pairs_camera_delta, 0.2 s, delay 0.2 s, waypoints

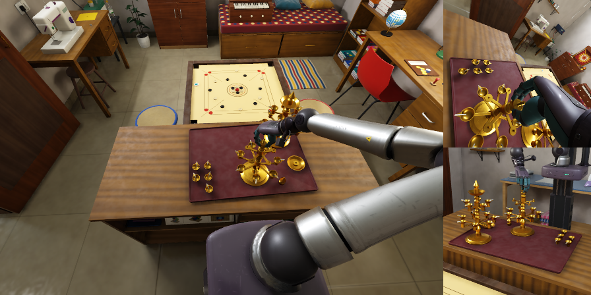R 172 -15 820, -1 58 81, -76 -53 37, 17, tips 9 31 123, 24 60 124, 5 67 126, -11 43 56, -22 42 51. Base. Head -6 54. Camera 1717, 0 -58 -81

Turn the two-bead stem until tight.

position x=+0 y=-1 z=+0 rotation rx=+0.3 ry=+0.5 rz=-0.4 grip=-15 thumb thumb_x=+5 thumb_y=+32 thumb_z=-14 index index_x=-2 index_y=-10 index_z=-4 middle middle_x=+0 middle_y=-21 middle_z=-10 ring ring_x=+0 ring_y=+0 ring_z=+0 little little_x=+0 little_y=+0 little_z=+0 | base forward=+0 left=+0 turn_left=+0.0 | head pan=+0.2 tilt=-0.7
